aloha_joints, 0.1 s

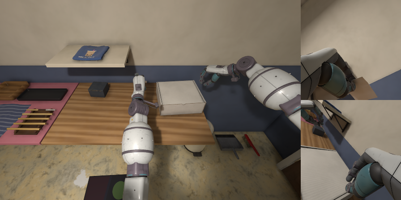R joints 71 46 -47 65 99 -51 -49, 892 -353 981, 22 21 -95, 66 68 30, 3, tips 21 46 153, 30 70 155, 6 70 155. L joints 33 -19 2 89 -58 -6 41, 888 62 996, 89 5 -45, -45 -10 -89, 0, tips 21 -50 152, 30 -65 154, 6 -65 154. Torso joints 523. Base. Head 0 43. Camera 166 -1 1503, 73 0 -68, 0 -100 0
[0.575, -0.333, 0.041, 1.559, -1.015, -0.110, 0.721, 0.00, 0.021, -0.050, 0.152, 0.030, -0.065, 0.154, 0.006, -0.065, 0.154, 1.240, 0.794, -0.820, 1.135, 1.733, -0.896, -0.858, 0.03, 0.021, 0.046, 0.153, 0.030, 0.070, 0.155, 0.006, 0.070, 0.155, 0.523, 0.000, 0.000, 0.000, -0.001, 0.752]

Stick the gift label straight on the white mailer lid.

[0.575, -0.400, 0.073, 1.544, -1.164, -0.082, 0.810, 0.00, 0.021, -0.056, 0.150, 0.029, -0.061, 0.152, 0.006, -0.063, 0.152, 1.258, 0.778, -0.834, 1.113, 1.719, -0.910, -0.860, 0.03, 0.021, 0.046, 0.153, 0.030, 0.069, 0.154, 0.006, 0.070, 0.155, 0.524, 0.000, 0.000, 0.000, -0.003, 0.752]
